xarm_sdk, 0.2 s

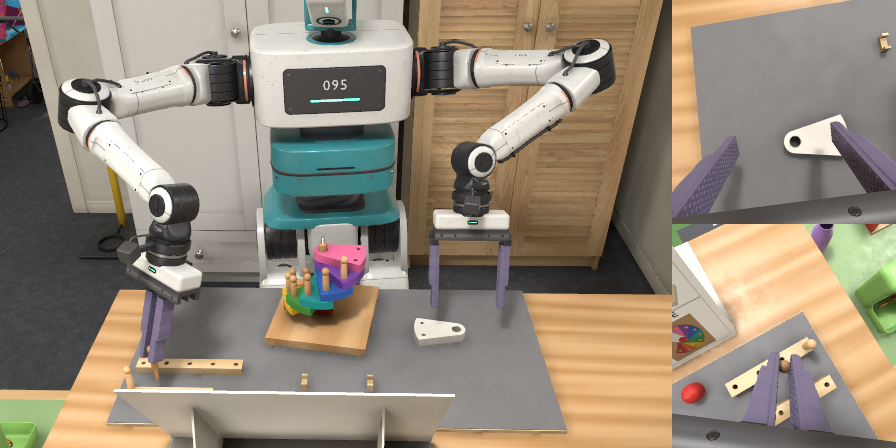R 571 -343 913, 24 -24 -94, -70 -71 0, 12. L 476 211 900, 33 -4 -94, -12 -99 0, 108. Base. Camera 1426 -102 1681, -84 7 -53, 9 100 -1
right.set_servo_cartesian([571.3, -342.7, 913.0, 179.9, -20.1, -44.6])
right.set_gripper_position(78)
left.set_servo_cartesian([475.6, 211.4, 900.1, -180.0, -19.6, -6.9])
left.set_gripper_position(716)
base.move(0.0, 0.0, 0.0)

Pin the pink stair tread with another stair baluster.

right.set_servo_cartesian([548.5, -315.6, 951.0, 179.7, -20.0, -44.6])
right.set_gripper_position(0)
left.set_servo_cartesian([475.7, 211.6, 900.0, -180.0, -19.6, -6.9])
base.move(0.1, 0.0, 0.0)
